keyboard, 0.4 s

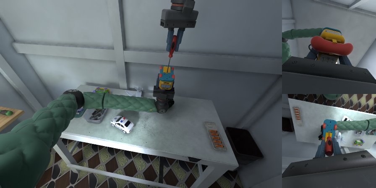R 124 146 464, -3 100 2, -98 -3 -19, 22. L 123 295 489, 0 -100 -1, -99 0 16, 57. Base. Head 9 39. Camera 689, 0 64 77, 100 0 0

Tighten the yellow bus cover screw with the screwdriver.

R> a3 w1 k2 e50 j1 x21 L> x10
